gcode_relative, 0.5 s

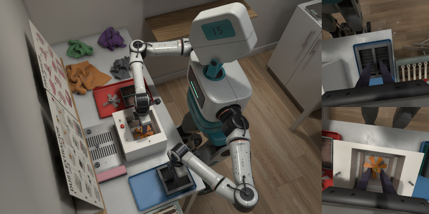R 405 1 87, 0 0 -100, -9 100 0, 37. L 312 289 86, 0 0 -100, -12 99 0, 32. Base. Camera 541 709 1386, -17 -52 -84, -96 26 3

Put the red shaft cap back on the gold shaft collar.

T1 G91 G1 X41.7 Y-5.5 Z76.3 A0.1 B0.2 C0.3 S36.7
